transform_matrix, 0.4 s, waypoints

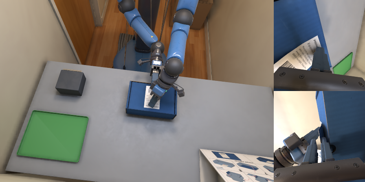R 648 70 103, 100 -2 -9, -9 1 -100, 14. L 744 67 96, 46 -27 -85, 73 -44 53, 0. Base. Camera 1047 -11 896, -41 0 -91, -11 99 5
right matrix: -0.017 -0.087 0.996 0.648 -1.000 0.008 -0.017 0.070 -0.007 -0.996 -0.087 0.103; gripper: 0.014
left matrix: 0.515 0.725 0.457 0.744 0.857 -0.436 -0.274 0.067 0.001 0.533 -0.846 0.096; gripper: 0.000
base: 0.000 0.000 0.000

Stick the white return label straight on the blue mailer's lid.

right matrix: -0.019 -0.095 0.995 0.649 -1.000 0.006 -0.019 0.070 -0.004 -0.995 -0.095 0.102
left matrix: 0.508 0.730 0.458 0.744 0.862 -0.430 -0.270 0.068 0.000 0.531 -0.847 0.093
